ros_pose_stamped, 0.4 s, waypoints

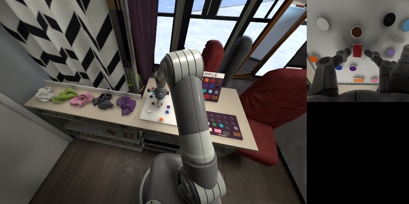R 598 170 35, 2 0 -100, 100 -10 2, 39, tips 0 -32 176, 30 124 157, 0 30 178, -30 116 165. Base. Camera 16 165 772, 62 6 -78, 10 -99 0
pose: {position: {x: 0.5977, y: 0.1701, z: 0.0348}, orientation: {x: 0.741, y: 0.672, z: 0.005, w: 0.007}}
gripper: {position: 0.0389}
thumb: {thumb_x: 0.0000, thumb_y: -0.0324, thumb_z: 0.1757}
index: {index_x: 0.0303, index_y: 0.1244, index_z: 0.1571}
middle: {middle_x: 0.0000, middle_y: 0.0298, middle_z: 0.1784}
ring: {ring_x: -0.0303, ring_y: 0.1156, ring_z: 0.1647}
base: {forward: 0.0000, left: 0.0000, turn_left: 0.000}

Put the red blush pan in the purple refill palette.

pose: {position: {x: 0.5973, y: 0.1702, z: 0.0297}, orientation: {x: 0.741, y: 0.672, z: 0.007, w: 0.007}}
gripper: {position: 0.0333}
thumb: {thumb_x: 0.0000, thumb_y: -0.0284, thumb_z: 0.1757}
index: {index_x: 0.0303, index_y: 0.1244, index_z: 0.1572}
middle: {middle_x: 0.0000, middle_y: 0.0248, middle_z: 0.1784}
ring: {ring_x: -0.0303, ring_y: 0.1246, ring_z: 0.1567}
